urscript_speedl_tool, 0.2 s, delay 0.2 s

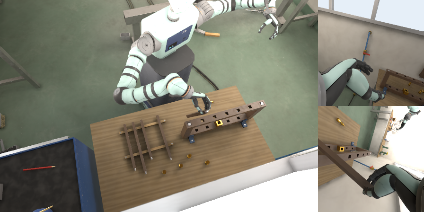R 219 832 356, 39 55 -74, 85 9 51, 11, tips 12 27 105, 18 52 104, 4 51 102. L 621 841 840, -54 50 -68, -79 0 62, 56, tips 13 -5 104, 18 -74 106, 4 -74 105. Base. Camera 1224, 1 91 42, 100 -1 0

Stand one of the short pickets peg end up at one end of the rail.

speedl(in_tool([-0.111, 0.207, -0.014, 0.03, -0.34, 0.11]), a=5) # right
rq_move(255) # right
set_thumb([0.000, 0.000, 0.000]) # right
set_index([0.000, 0.000, 0.000]) # right
set_middle([0.000, 0.000, 0.000]) # right
speedl(in_tool([-0.001, -0.001, -0.001, 0.00, 0.00, 0.00]), a=5) # left
rq_move(77) # left
set_thumb([0.000, 0.000, 0.000]) # left
set_index([0.000, 0.000, 0.000]) # left
set_middle([0.000, 0.000, 0.000]) # left
set_base([0.000, 0.000, 0.00])
